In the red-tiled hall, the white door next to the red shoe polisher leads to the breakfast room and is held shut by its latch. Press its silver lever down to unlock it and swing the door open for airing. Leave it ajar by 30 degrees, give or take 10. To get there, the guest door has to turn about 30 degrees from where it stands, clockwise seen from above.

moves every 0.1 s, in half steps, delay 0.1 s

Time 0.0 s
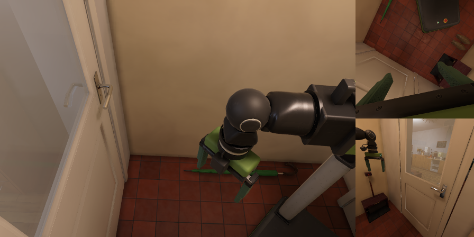C551 R537648319500600500569500428110e562581317

hold
R492500506501498504500
R480500516504496511500
R462498530505494522500
R447492545509492533495
R434486555512488540500
R429480562513486544495
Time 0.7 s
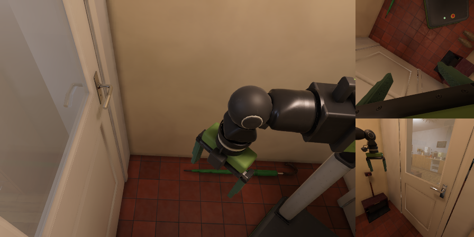C551 R532648322490600502571508430105e563581319

R423472567513486544500
R423466569515486544492
R420460574517486543500
R419454578519484543489
R415450585519484541500
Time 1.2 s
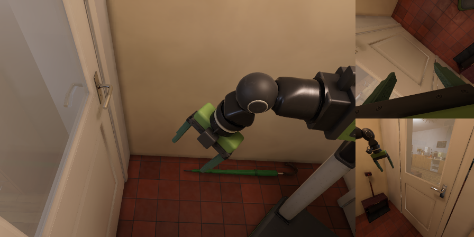C551 R517642336461592509571536439092e568581327

R411446593520482539488
R412448601521482533500
R413454605522482528490
R414462608522482521500
R416470610521480515493
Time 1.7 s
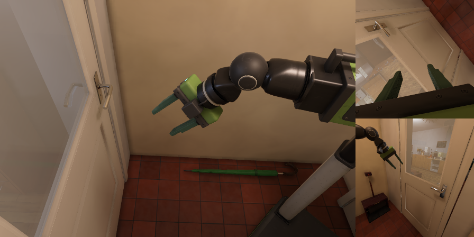C551 R499633355438577514566560455059e565581339

R417476613520480511500
R421482615519480506500
R421486615517480506500
R423486614517480506500
R423480614517480508500
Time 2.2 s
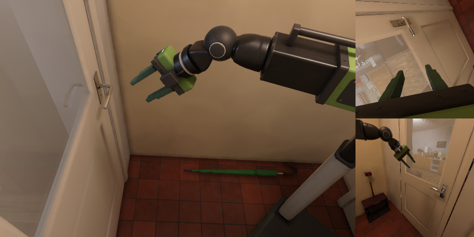C551 R483628378431571514566570473052e552581359

R424472612517480514497
R424462610516482520500
R424450608517482524500
R431444599516484528500
R442442585514486528500
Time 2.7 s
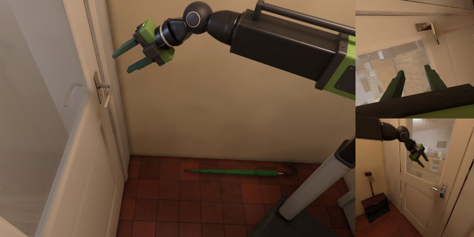C551 R467623401423562512562578491049e541581381

R454448566511490525500
R466454550509492523500
R476468532
hold
hold
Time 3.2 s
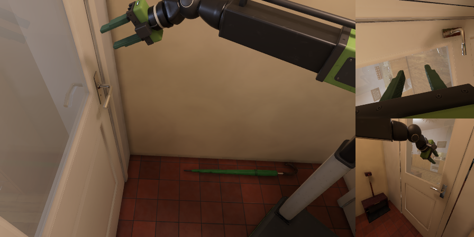C551 R457613414413548509548588502049e537581395

R500496500
hold
hold
R500500500500500500500
R500504500
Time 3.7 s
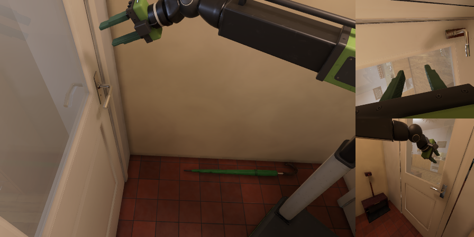C551 R457612415412547510547588502049e537581396

R500514500e500514500
R500526500e500526500
R500538500e500538500
R498548500e498548500
R498558500e498554500
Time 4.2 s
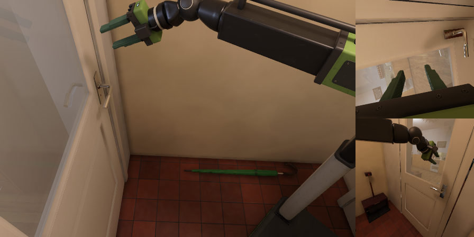C551 R457615415412547510547588502049e537584396

R500570500e496558501
R500570500e496560499
R500568500e498560500
R500566498e498558500
R500564498e498558500
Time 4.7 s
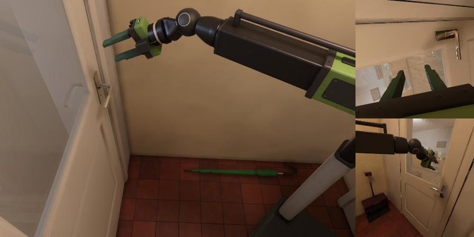C551 R457628415413548510548588502049e537596396

R500564500e500558500
R500564500e500558500
R500564500e500558500
R500564500e500558500
R500562500e500558500
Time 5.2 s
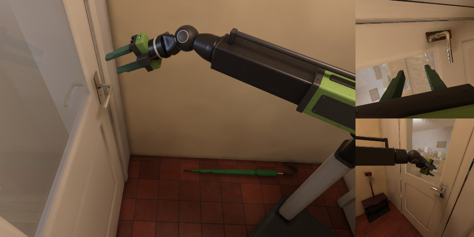C551 R457641415413548509548588502049e537608396

R500566500e498558500
R500566500e498558500
R500564500e498558500
R498564500e498558500
R498562500e500558500
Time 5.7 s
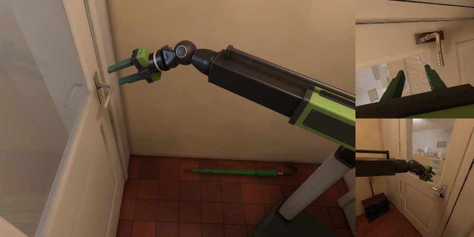C551 R457653415413548509549587502049e537621396

R500562500e500558500
R500564500e500558500
R500564500e500558500
R500564500e498558500
R500562498e500558498
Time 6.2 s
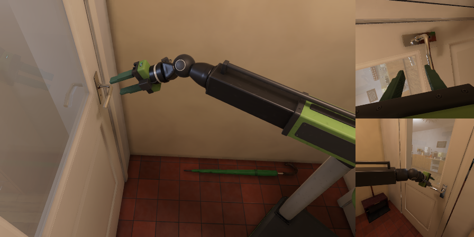C551 R457666415413548509548588502049e537633396

R500558498e502558498
R500548500e504556499
R500536500e502544498
R500522500e502526500
Re500512500
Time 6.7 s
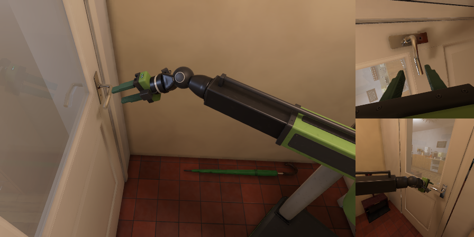C551 R457677415412547509547588502049e537645396

R500504500
hold
hold
R485510503503504497500
R469520503504508491500
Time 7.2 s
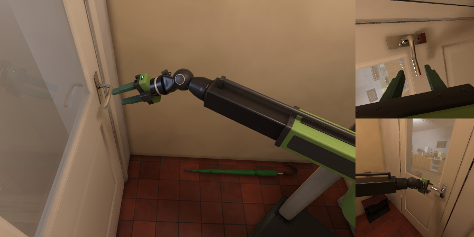C551 R457678415412547510547588502049e537647396

R449532507505510485500
R438538511505510479500
R438542513505510477500
R442542513505508477500
R455536510502506480500
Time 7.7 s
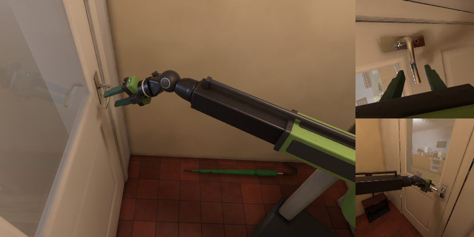C551 R448684417418555516556583502049e524647394

R465530509502504484500
hold
R491508502
hold
R500500500500500498460
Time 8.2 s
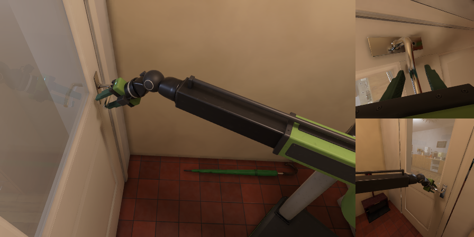C551 R441689419425563519564577501049e514647395

R500500500500500498460
R500500500500500498461
hold
hold
hold
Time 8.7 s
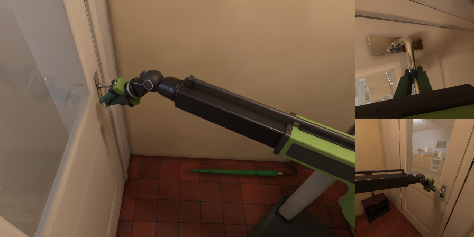C551 R441689419425564519565576502015e513647394

hold
hold
R498510500499496496500
R500520500503494488500
R502532500509486479500
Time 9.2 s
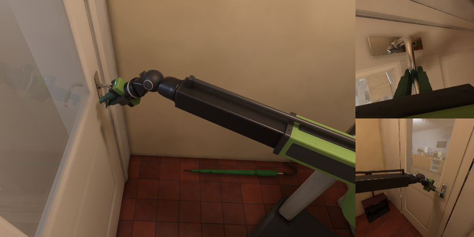C551 R441689419425564519565576502015e513647394

R502544502514478472500
R503550507513474468500
R502550511514474466500
R503552515512472464500
R504550519510472463500
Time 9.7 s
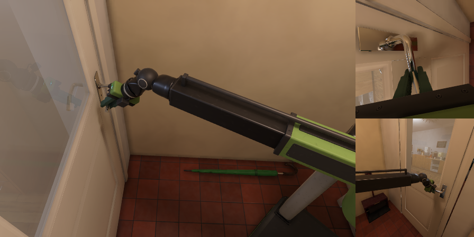C551 R442696419434574517575563519015e508647397

R504544519507476469500
R504534519506480475500
R513524513502488482500
R527516508
R549512501497498493500
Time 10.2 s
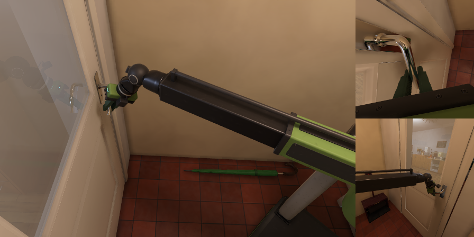C551 R443702422447584514582547532016e500647401

R568508497495502497500
R590508490492504498500
R606506485492506500500
R614502476489510504500
R613496470486512507500
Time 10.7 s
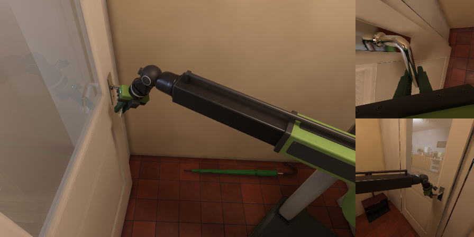C551 R456703420448584513583548528016e513647400

R611490463483516513500
R606484456482520518500
R601478451479524522500
R598472448475528527500
R594468445473530529500
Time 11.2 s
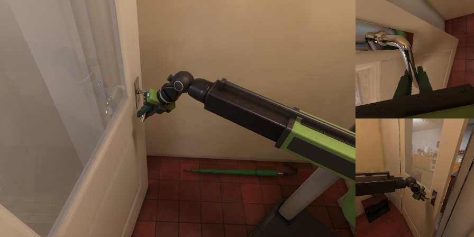C551 R480701412442581511581556513016e540647392

R593464443471532530500
R594462439467530529500
R594462439467528527500
R587466442468524524500
R578472446471522518500
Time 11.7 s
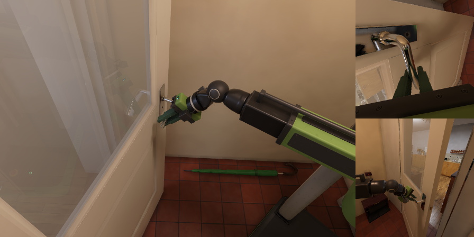C551 R500695401430571507570570488016e567647382

R566480453477516513500
R554486461480512508500
R540492470485508505500
R528496478487506503500
R516500485
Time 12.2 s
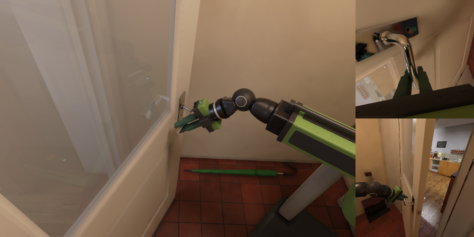C551 R514691391425566505562573471016e585647374

hold
hold
hold
hold
hold
